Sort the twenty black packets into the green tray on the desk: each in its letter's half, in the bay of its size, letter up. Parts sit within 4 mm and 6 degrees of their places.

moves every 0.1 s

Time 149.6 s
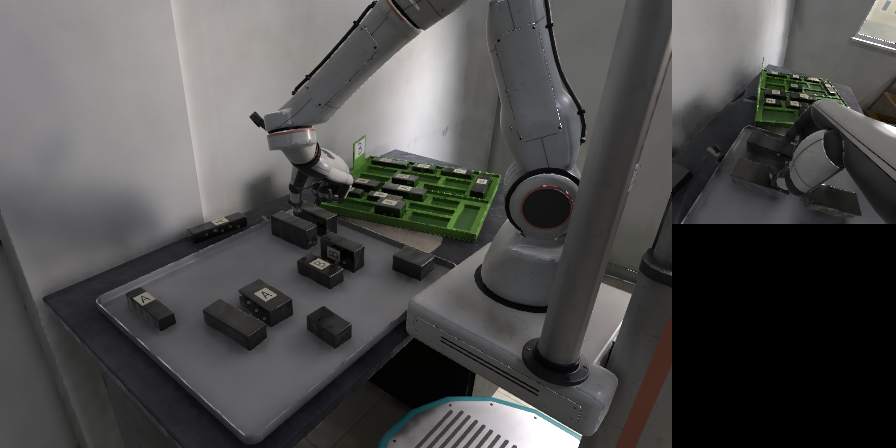C527 R478616497473592528570499571026t521534676i521600678m509561605r486557594l470555584e552494431

R478507489498491501500
R489507495499494501500
R498504499
hold
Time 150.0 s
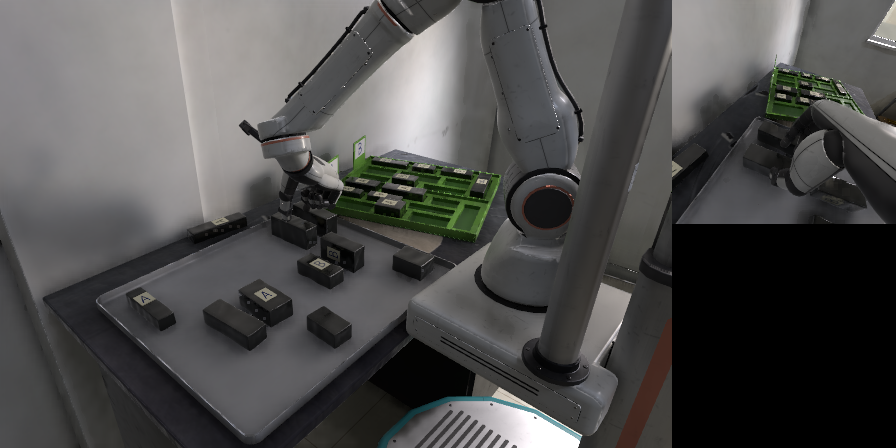C527 R473619495471592525565500576026t521534676i521600678m509561605r486557594l470555584e549495430

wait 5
R501499501
hold
hold
hold
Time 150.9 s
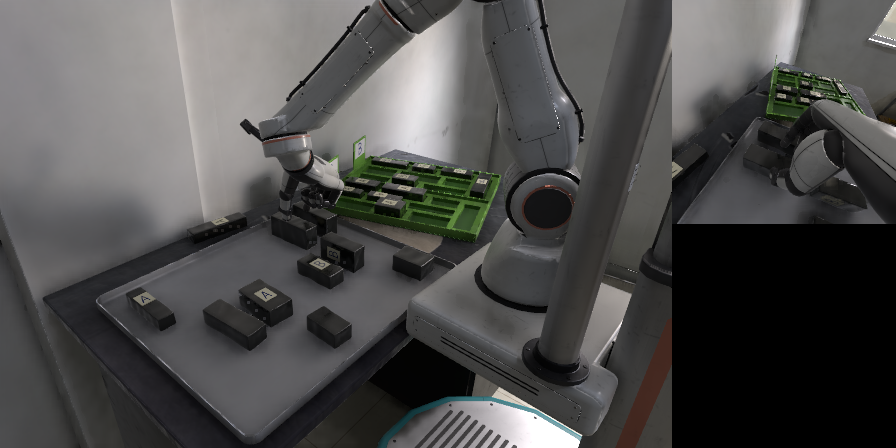C527 R473619495471592525565500576026t521534676i521600678m509561605r486557594l470555584e550494431

R502502500t501496501i500504500
R502505499500501501500
R502509499
R501513500t500498500
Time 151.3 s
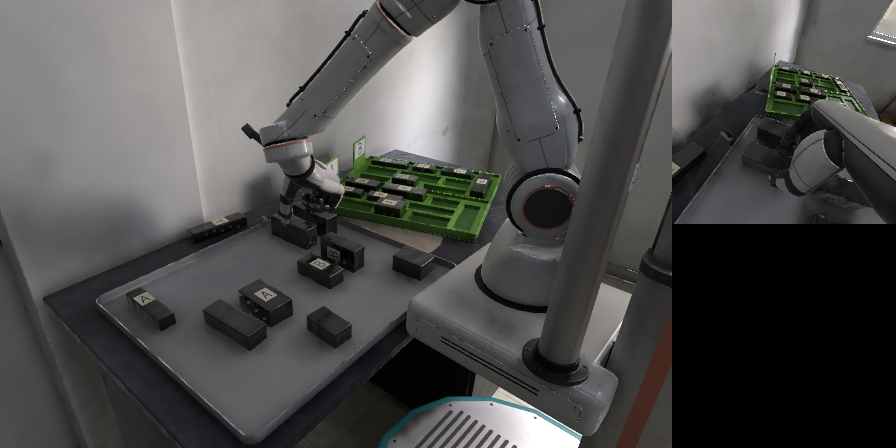C527 R473622495470592525566500575031t521530677i521604678m509562606r486557594l470555584e548495431

R501515500
R501514500
R501508500
R501502500
